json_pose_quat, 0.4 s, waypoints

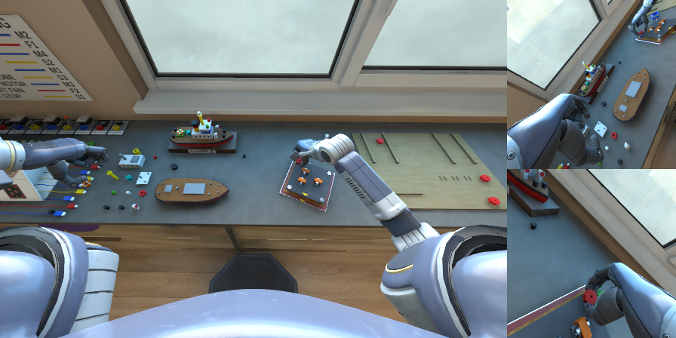R 515 -186 47, 0 0 -100, 98 20 0, 21, tips 12 30 124, 24 64 125, 7 67 125, -10 43 56, -22 41 51. L 344 421 232, 0 -1 -100, -88 48 0, 21, tips 17 -22 107, 17 -72 108, 6 -43 74, -10 -40 66, -21 -39 60. Base. Head 0 57. Camera 102 2 632, 54 0 -84, 0 -100 0
{"right": {"position": [0.515, -0.186, 0.047], "rotation": [0.000, -0.633, -0.774, -0.003], "gripper": 0.021, "thumb": [0.012, 0.030, 0.124], "index": [0.024, 0.064, 0.125], "middle": [0.007, 0.067, 0.125], "ring": [-0.010, 0.043, 0.056], "little": [-0.022, 0.041, 0.051]}, "left": {"position": [0.344, 0.421, 0.232], "rotation": [0.002, 0.508, -0.861, 0.003], "gripper": 0.021, "thumb": [0.017, -0.022, 0.107], "index": [0.017, -0.072, 0.108], "middle": [0.006, -0.043, 0.074], "ring": [-0.010, -0.040, 0.066], "little": [-0.021, -0.039, 0.060]}, "base": [0.000, 0.000, 0.000], "head": [0.000, 1.000]}

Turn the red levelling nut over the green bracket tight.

{"right": {"position": [0.516, -0.187, 0.046], "rotation": [0.001, -0.635, -0.773, -0.001], "gripper": 0.007, "thumb": [0.022, 0.053, 0.116], "index": [0.022, 0.056, 0.123], "middle": [0.006, 0.055, 0.121], "ring": [-0.010, 0.044, 0.055], "little": [-0.021, 0.041, 0.051]}, "left": {"position": [0.344, 0.420, 0.232], "rotation": [0.002, 0.508, -0.861, 0.002], "middle": [0.006, -0.043, 0.075], "ring": [-0.010, -0.041, 0.067], "little": [-0.021, -0.038, 0.059]}}
